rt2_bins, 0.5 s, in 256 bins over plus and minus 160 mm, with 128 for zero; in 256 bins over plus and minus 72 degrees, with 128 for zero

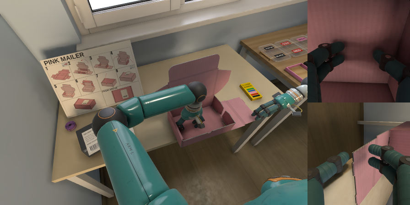R 461 -240 11, -11 77 -62, -11 61 78, 30, tips 0 -24 146, 12 23 146, -12 23 147. L 475 86 19, 1 0 -100, -14 99 0, 45, tips 0 32 145, 12 -30 146, -12 -31 146. Base. Camera 140 255 657, 62 -4 -78, -16 -98 -8

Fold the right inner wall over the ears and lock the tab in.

0 127 148 151 129 128 128 194 128 128 128 128 128 128 128 128 128 128 128 128 128 128 128 158 128 128 128 128 127 128 128 128 128 128 128 128
